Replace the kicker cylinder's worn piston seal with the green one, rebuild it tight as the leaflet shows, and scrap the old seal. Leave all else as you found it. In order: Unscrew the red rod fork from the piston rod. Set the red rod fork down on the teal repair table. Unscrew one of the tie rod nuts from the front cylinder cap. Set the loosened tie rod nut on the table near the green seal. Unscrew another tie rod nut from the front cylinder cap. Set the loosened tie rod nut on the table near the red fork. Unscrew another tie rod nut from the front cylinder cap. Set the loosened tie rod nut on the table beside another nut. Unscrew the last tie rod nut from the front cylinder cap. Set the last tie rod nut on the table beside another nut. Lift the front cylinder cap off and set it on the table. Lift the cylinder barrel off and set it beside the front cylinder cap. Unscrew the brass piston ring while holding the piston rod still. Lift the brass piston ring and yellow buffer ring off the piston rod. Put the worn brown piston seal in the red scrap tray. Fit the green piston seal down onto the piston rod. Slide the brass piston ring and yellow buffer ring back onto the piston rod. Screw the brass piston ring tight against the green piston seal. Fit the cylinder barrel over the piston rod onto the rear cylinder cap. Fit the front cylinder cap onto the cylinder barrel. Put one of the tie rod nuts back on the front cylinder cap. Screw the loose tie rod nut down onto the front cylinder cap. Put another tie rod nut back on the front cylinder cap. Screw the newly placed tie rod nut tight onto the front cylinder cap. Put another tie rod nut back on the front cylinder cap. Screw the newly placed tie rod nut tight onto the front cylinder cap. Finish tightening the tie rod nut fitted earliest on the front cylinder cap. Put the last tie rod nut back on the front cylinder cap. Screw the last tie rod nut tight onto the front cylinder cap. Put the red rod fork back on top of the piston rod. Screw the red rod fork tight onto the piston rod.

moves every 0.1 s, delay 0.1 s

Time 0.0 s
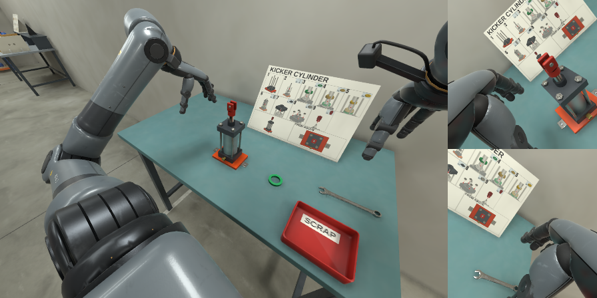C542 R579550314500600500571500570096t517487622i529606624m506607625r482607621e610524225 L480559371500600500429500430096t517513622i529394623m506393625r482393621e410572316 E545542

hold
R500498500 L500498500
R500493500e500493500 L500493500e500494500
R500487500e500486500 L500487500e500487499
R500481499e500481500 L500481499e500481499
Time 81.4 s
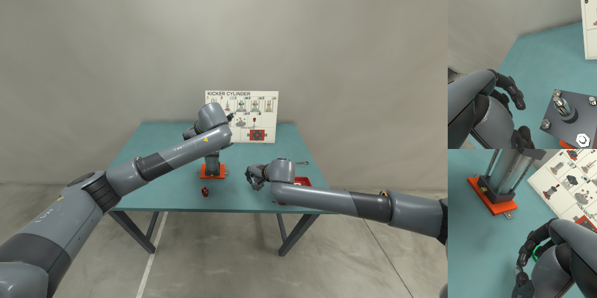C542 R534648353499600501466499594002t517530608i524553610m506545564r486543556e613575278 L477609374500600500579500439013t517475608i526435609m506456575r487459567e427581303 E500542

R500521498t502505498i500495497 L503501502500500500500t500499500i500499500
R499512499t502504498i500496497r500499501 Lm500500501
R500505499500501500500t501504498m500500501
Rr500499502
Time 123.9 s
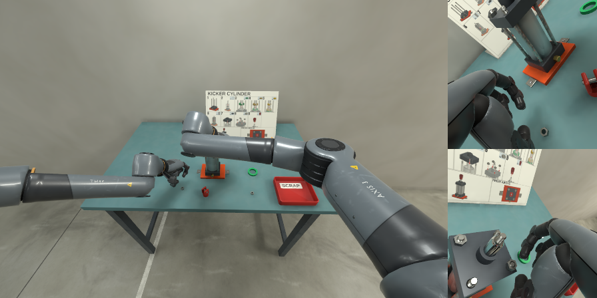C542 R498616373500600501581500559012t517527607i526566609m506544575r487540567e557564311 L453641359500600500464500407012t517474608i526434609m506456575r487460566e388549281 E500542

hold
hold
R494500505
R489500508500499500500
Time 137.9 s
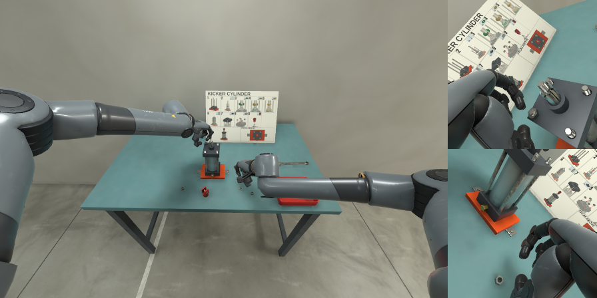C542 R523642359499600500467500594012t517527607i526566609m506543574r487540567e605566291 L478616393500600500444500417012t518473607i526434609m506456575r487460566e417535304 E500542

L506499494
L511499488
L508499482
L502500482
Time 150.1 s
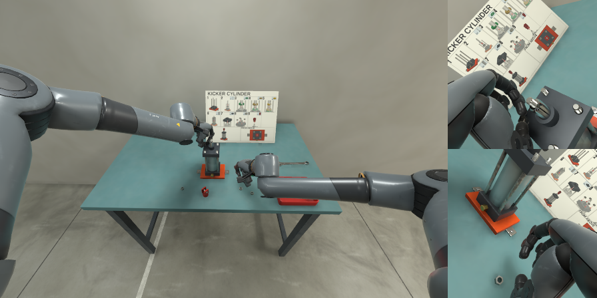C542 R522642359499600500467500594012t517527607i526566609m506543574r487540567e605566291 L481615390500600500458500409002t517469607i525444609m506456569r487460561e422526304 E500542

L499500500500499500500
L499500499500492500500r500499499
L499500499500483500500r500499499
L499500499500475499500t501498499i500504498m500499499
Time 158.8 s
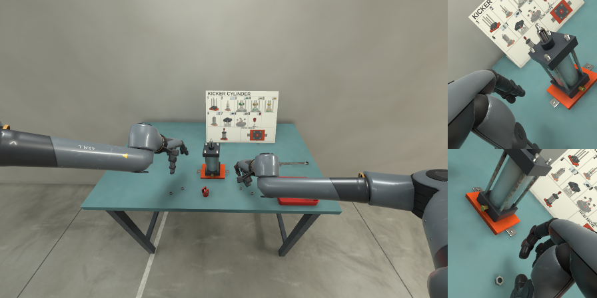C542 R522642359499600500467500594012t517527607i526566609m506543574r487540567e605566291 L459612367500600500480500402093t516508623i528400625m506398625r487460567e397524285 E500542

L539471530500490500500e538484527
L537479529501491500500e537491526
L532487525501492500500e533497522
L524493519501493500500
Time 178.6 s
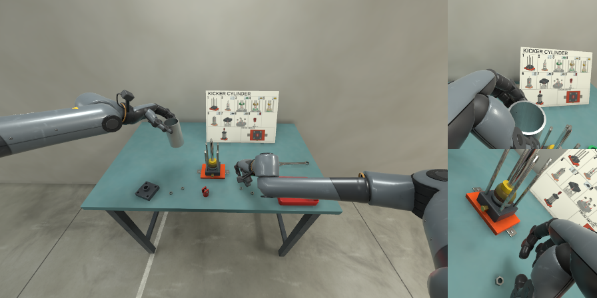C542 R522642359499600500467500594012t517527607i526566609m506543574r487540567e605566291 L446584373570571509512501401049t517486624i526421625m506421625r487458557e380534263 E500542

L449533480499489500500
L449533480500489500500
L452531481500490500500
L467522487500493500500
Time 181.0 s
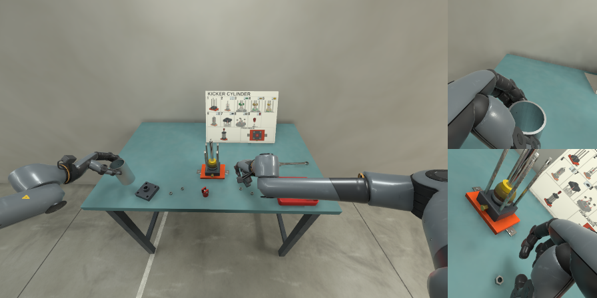C542 R522641359499600500467500594012t517527607i526566609m506543574r487540567e605566291 L391619354561571535550500413049t517486624i526421625m506421625r486457556e373548234 E500542

L466527488500492500500e499526488
Re500500499 L480524493e500524494
L493521497
L501512499
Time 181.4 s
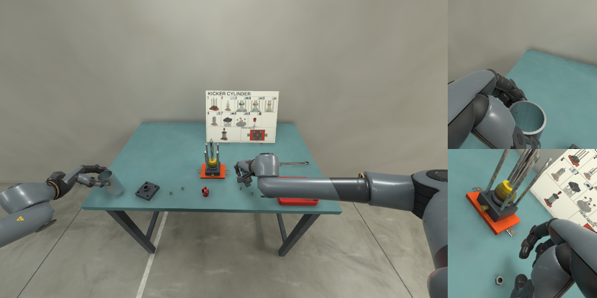C542 R523642359499600500467500594012t517527607i526566609m506543574r487540567e606566291 L381630351558571540556500417049t517486624i526421625m506421625r486457556e374558232 E500542

hold
hold
L500499500
hold
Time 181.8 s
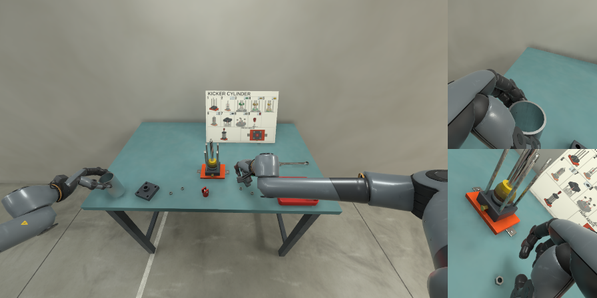C542 R522642359499600500467500594012t517527607i526566609m506543574r487540567e605566291 L381631351558571540556500417049t517486624i526421625m506421625r486457556e373559232 E500542

hold
L500504500
L500508499
L500508499
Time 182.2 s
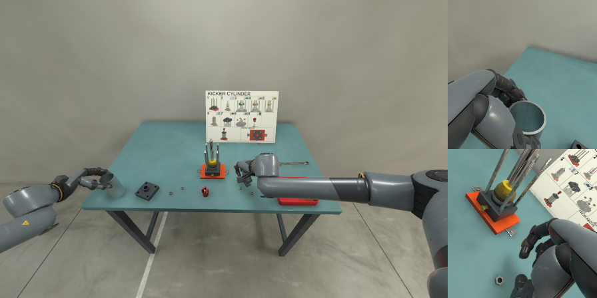C542 R522642359499600500467500594012t517527607i526566609m506543574r487540567e605566291 L381633351558571540556500417049t517486624i526421625m506421625r486457556e373560232 E500542

L500505500
hold
L500501499
L500501499500499500500
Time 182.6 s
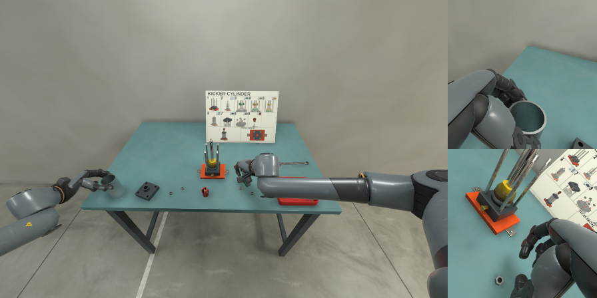C542 R522642359499600500467500594012t517527607i526566609m506543574r487540567e605566291 L381634351558571540556500417049t518487624i526421625m506421625r486457556e373561232 E500542

hold
hold
Lt501481497i500508499m500510498
L500500500t500494500i500503500m500504500
L500499500t500501500i500499500m500499500
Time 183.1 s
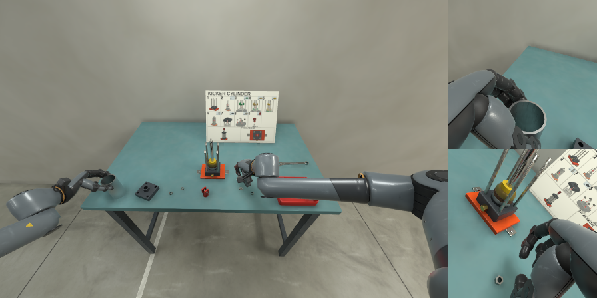C542 R522642359499600500467500594012t517527607i526566609m506543574r487540567e605566291 L381634351558571540557500418050t518487624i527421625m506421625r486457556e374562231 E500542

L500498500t500501500i500499500m500499500
L499497499t500501500i500498500m500498500
L496494498t500502500i500498500m500498500
L491489494t500505500i501494500m500495500r500501502
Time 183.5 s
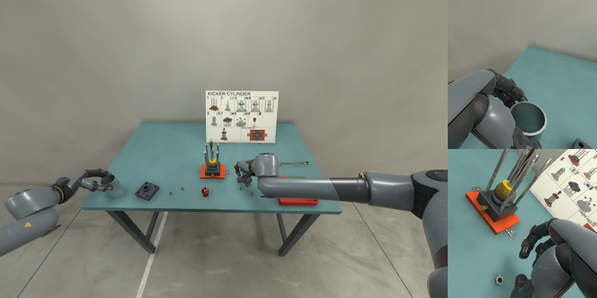C542 R522642359499600500467500594012t517527607i526566609m506543574r487540567e605566291 L380633351558571540557500418054t517490624i527418625m506419625r486457556e374560231 E500542

L487484491t500509500i501490500m500490500r500501505
L484480488t500513500i501486500m500486500r500503507
L482478487i501490500r500502507
L485482490r500501505
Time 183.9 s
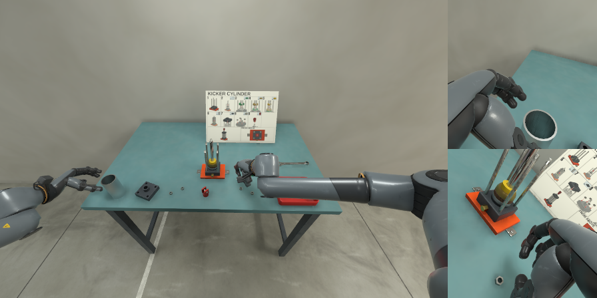C542 R522642359499600500467500594012t517527607i526566609m506543574r487540567e605566291 L374625346558571540557501418081t517502624i528405625m506405625r487460563e374550229 E500542

L490487493t500501500r500500503
hold
L499498499r500500501
hold
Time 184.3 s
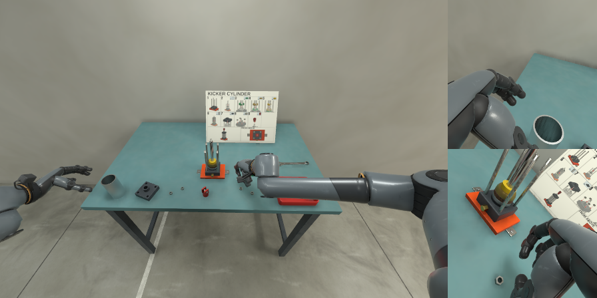C542 R522642359499600500467500594012t517527607i526566609m506543574r487540567e605566291 L371621344558571540557501418083t517503624i528404625m506404625r487460566e374546228 E500542

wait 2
Lt517490501i501492498m500496500r500500501
Lt544467496i503476491m500486499r500501515
Lt557440479i504465482m500461491r499474547
Lt539422460i504467478m500453481r494424546
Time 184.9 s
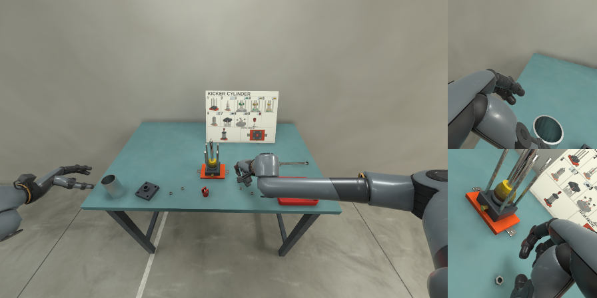C542 R522642359499600500467500594012t517527607i526566609m506543574r487540567e605566291 L371621344558571540557500418078t548485624i530388620m506394625r487462576e374546228 E500542

Lt502425454i502479483m500462479r492403517
Lt483451469r492420483
Lt482477487i501495494m500495495r497470486
Lt490496500i499508508m500505504r499494495
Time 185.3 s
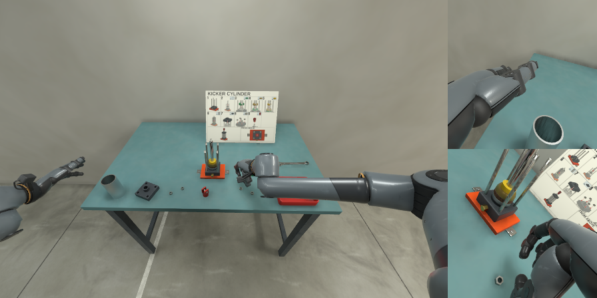C542 R522642359499600500467500594012t517527607i526566609m506543574r487540567e605566291 L371621344558571540557500418031t567403576i533361600m506349604r479362604e374546228 E500542

Lt494512509i496537525m500544521r502524514
Lt488527513i493570528m500590505r506566512
Lt478539509i492579515m500595468r508591479
Lt468542498i495554502m500560455r505571454
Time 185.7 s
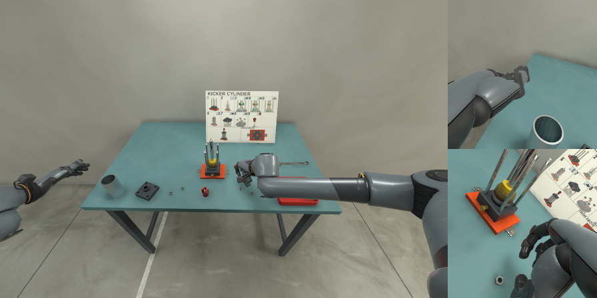C542 R522642359499600500467500594012t517527607i526566609m506543574r487540567e605566291 L371621344558571540557500418000t555416586i527410627m506419621r483408619e374546228 E500542

Lt474532494i498526496m500519469r502532456
Li499507498m500503491
Lt491506494i500498500m500501494r500501493
Ri500501500 Lt491504494i501492503m500500495r500500495
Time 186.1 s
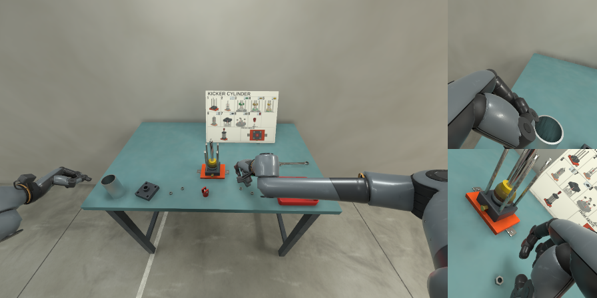C542 R522642359499600500467500594012t517527607i526566609m506543574r487540567e605566291 L371621344558571540557500418000t534452587i523461620m506456580r487460571e374546228 E500542

Rt513506503i501508503m500501506r500500501 Lt491504495
Rt535523501i503536508m500510530r500499516 Lt492504493
Rt547542490i506560499m500552550r499526547 Lt492504494
Rt537556474i506560488m500595529r494577546 Lt492504494
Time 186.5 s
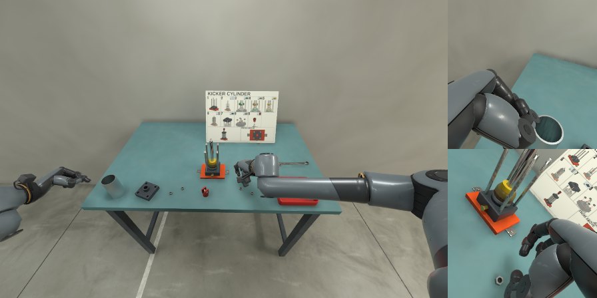C542 R522642359499600500467500594013t541538611i528588617m506547594r487539577e605566291 L371621344558571540557500418000t535453587i523464618m506456575r487460567e374546228 E500542

Rt507557465i504537483m500594499r492597516 Lt492504496i501488505
Rt492538475m500557480r493574488 Lt497502497i500497501
Rt489517488i501508492 Lt498501499
Rt495504497m500509491r499510492 Lt498500499
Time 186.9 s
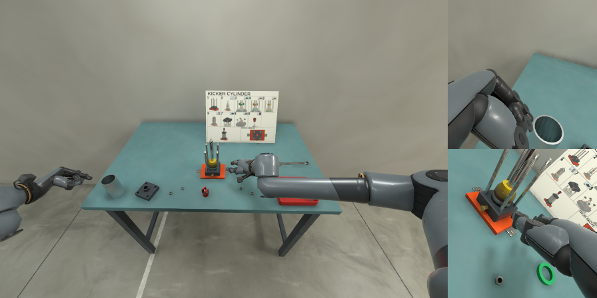C542 R522642359499600500467500594026t563599576i533637601m506646608r479635606e605566291 L371621344558571540557500418000t526457581i524451624m506456575r487460567e374546228 E500542

R500499499t496503498r499507493 L501500500
R499495492501499500500 L509499503500501499500t499499499
R498490485502498501500m500501499e508494494 L518498507
R495483476504496502500e512492490 L530497511501502498500
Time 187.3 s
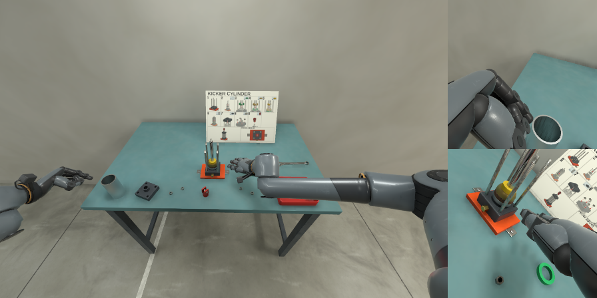C542 R522640357499600501466499594029t559603574i533642597m506653601r478644598e607565289 L374621345559570540556500417000t524457581i524451624m506456575r487460567e374546228 E500542

R491475471505495503500 L540497515502503497500t499499500i500501500
R483466471506493504500 L549497519502504497500
R475459477508491505500 L556498521502504497500
R467456491509491506500 L560500523502504496500i500501500
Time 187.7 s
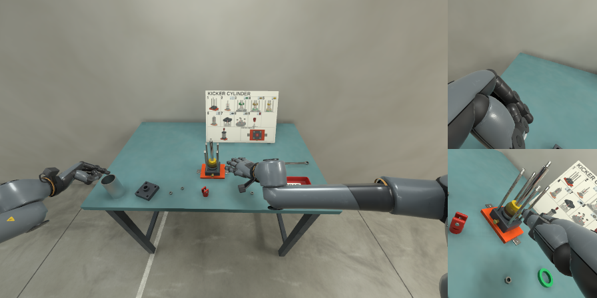C541 R516628346494599510458488590028t558603574i533642597m506653601r478644597e612562285 L392620352564567538552500415000t523456581i524452624m506456575r487460567e373555231 E500542

R462458505508491506500e487493515 L560502523502504496500i500502500
R459462518508491505500e481491522 L560505524502505496500i500501500
R461467528508492505500 L558508523502505496500
R462472536508492505500 L559510523502504496500
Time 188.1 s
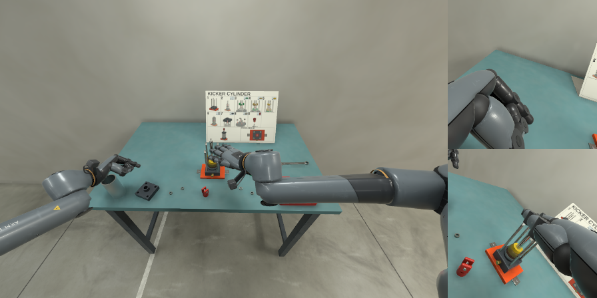C542 R500610350484596521448473582028t558603574i533642597m506653601r478644597e605559293 L418622362570562535546499411000t523456581i524453624m506456575r487460567e376572240 E500542

R466478543508492505500 L559513522502504496500
R472489549508491506500 L557516521503504497500
R479499553508492506500 L556518521503504497500
R487508553508493505500e474514513 L556521522502503496500
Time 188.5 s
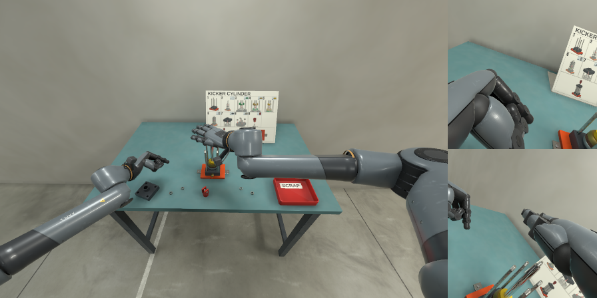C542 R486603369474592529441461571028t558603574i533642597m506653601r478644597e593562301 L444627371576557533540500408000t523456581i524452624m506456575r487460567e386593251 E500542

R493515547507495504500e477516509 L554522521502503496500
R498521531504497503500 L547521518502503497500
R500526515502499502500 L540518514501503498500
R501525505 L528513510501502498500
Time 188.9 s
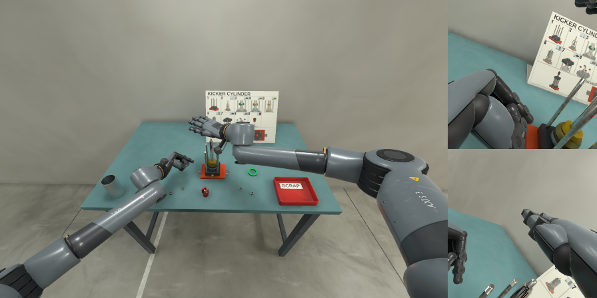C542 R482610386468589533438454564028t558603574i533642597m506653601r478644597e585568303 L466636380580552529535500406000t523456581i524452624m506456575r487460567e401605261 E500542

R501523501 L519508507
R501517500 L509505503
R500512500
R499509500
